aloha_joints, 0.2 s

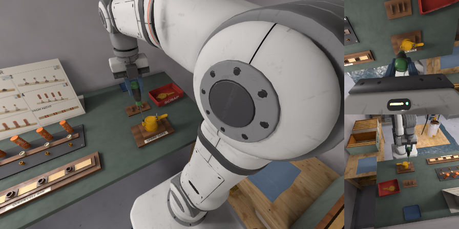R joints -5 -9 107 0 82 -168, 403 27 263, -1 1 -100, -13 -99 -1, 29. Torso joints 390. Camera -7 107 562, 59 -33 -73, -49 -87 0
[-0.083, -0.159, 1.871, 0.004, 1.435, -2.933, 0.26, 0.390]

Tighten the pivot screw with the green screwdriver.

[-0.086, -0.159, 1.879, -0.006, 1.425, -2.719, 0.00, 0.390]
